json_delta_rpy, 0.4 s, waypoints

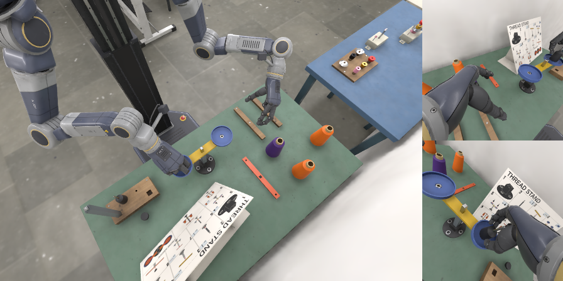R 451 -78 204, 0 7 -100, 97 26 2, 39, tips 15 20 124, 23 74 125, 6 73 125, -10 40 62, -21 39 57. L 454 274 203, -16 -59 -79, -96 26 0, 96, tips 15 11 124, 24 -103 125, 6 -104 125, -10 -40 66, -22 -39 60. Base. Camera 699 -112 900, -33 23 -92, 61 79 -1

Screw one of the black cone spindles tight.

{"right": {"position": {"x": -0.5, "y": -0.3, "z": -0.3}, "rotation": {"roll": -0.8, "pitch": -3.0, "yaw": 45.4}, "thumb": {"thumb_x": 0.1, "thumb_y": -0.2, "thumb_z": 0.0}, "index": {"index_x": 0.0, "index_y": 0.1, "index_z": 0.0}, "middle": {"middle_x": 0.0, "middle_y": -0.1, "middle_z": 0.0}, "ring": {"ring_x": 0.0, "ring_y": -0.1, "ring_z": 2.9}, "little": {"little_x": 0.2, "little_y": 0.0, "little_z": 1.6}}, "left": {"position": {"x": 0.3, "y": -0.8, "z": 0.1}, "rotation": {"roll": 0.1, "pitch": 0.0, "yaw": 0.0}, "thumb": {"thumb_x": 0.0, "thumb_y": -0.6, "thumb_z": 0.4}, "index": {"index_x": 0.1, "index_y": -2.0, "index_z": -0.1}, "middle": {"middle_x": 0.0, "middle_y": -0.2, "middle_z": 0.0}, "ring": {"ring_x": 0.0, "ring_y": 0.0, "ring_z": 0.1}, "little": {"little_x": 0.2, "little_y": 0.0, "little_z": 0.1}}, "base": {"forward": -0.2, "left": -0.1, "turn_left": 0.0}}
